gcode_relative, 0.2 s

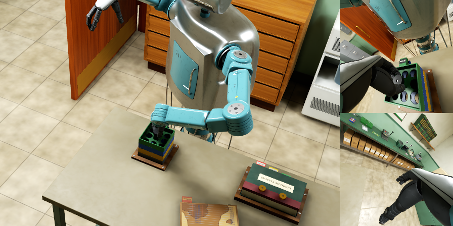R 470 -51 517, 0 0 -100, 100 0 0, 96, tips 15 -12 123, 21 106 124, 4 106 125. L 357 191 126, 0 0 -100, 33 94 0, 24, tips 16 -28 124, 22 -66 125, 4 -67 125. Base. Camera 1111 1349 1530, -41 -60 -68, -86 50 9

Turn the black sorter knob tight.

T2 G91 G1 X0.6 Y0.8 Z-0.1 A-0.2 B0.2 C-21.6 S8.7
T2 M100 (thumb) -0.2 -1.2 -0.5
T2 M100 (index) 0.0 0.9 -0.5
T2 M100 (middle) 0.0 1.3 -0.1
